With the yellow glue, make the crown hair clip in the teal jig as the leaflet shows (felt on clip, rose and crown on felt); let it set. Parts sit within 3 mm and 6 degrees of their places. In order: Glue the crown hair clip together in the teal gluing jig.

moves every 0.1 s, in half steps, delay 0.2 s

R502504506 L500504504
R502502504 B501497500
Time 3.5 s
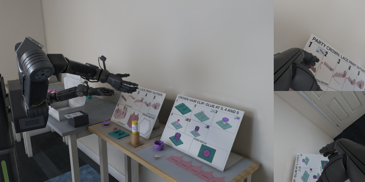C514 R493555530588513547539537416081t513490603i518589604m503590605r489590602l476588586e409526473 L448604654577518439437505422081t513510603i518411604m503411605r489410602l476412586e329621678

L502504504 B503490501
B505481503
B508472504
B510462505
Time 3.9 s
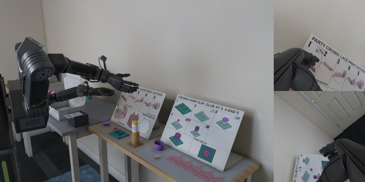C514 R495555528587513547540537416081t513490603i518589604m503590605r489590602l476588586e413526470 L450604652577518439438505422081t513510603i518411604m503411605r489410602l476412586e332621675

B512454505
B514448506
B516443507
B517439508
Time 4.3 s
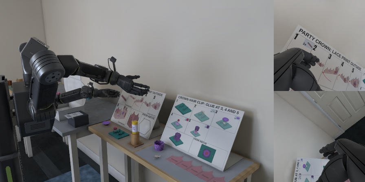C514 R510555515587513548541537417081t513490603i518589604m503590605r489590602l476588586e427526456 L462604638578519441439505421081t513510603i518411604m503411605r489410602l476412586e344621660

B517437508
B518435508
B519436509
B519438509
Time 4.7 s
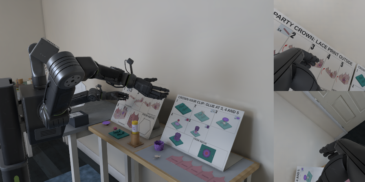C514 R530555499586513550543537418081t513490603i518589604m503590605r489590602l476588586e448526437 L480604621580518442441505420081t513510603i518411604m503411605r489410602l476412586e360621639

B517441508
B515446507
B513452506
B511459505
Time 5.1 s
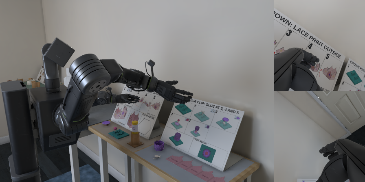C514 R550555484584513552545537419081t513490603i518589604m503590605r489590602l476588586e469528418 L497604605581519444443505418081t513510603i518411604m503411605r489410602l476412586e377622620

B509467503
B506476502
B503486502
hold
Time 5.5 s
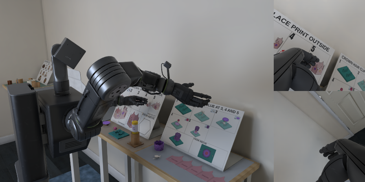C514 R562556475584513553546537419081t513490603i518589604m503590605r489590602l476588586e481528408 L507604595582519445444505418081t513510603i518411604m503411605r489410602l476412586e387622609

hold
hold
hold
hold
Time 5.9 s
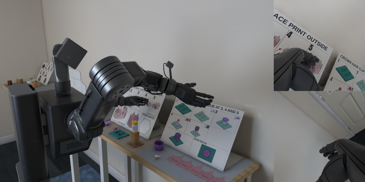C514 R562555475584513553546537419081t513490603i518589604m503590605r489590602l476588586e482528407 L507604595582518445444505417081t513510603i518411604m503411605r489410602l476412586e387622608

hold
hold
hold
hold
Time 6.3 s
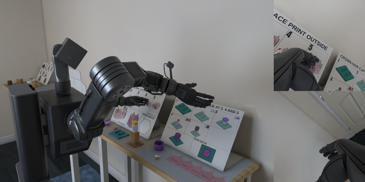C514 R562555474584513553546537419081t513490603i518589604m503590605r489590602l476588586e482528407 L507604595582519445444505417081t513510603i518411604m503411605r489410602l476412586e387622608

Li499500500m500508500r500503501
Li497500500m500529494r500520500l501510505
Li496500500m501547476r501549484l504536503
Li496500500m502542464r502551462l506553484
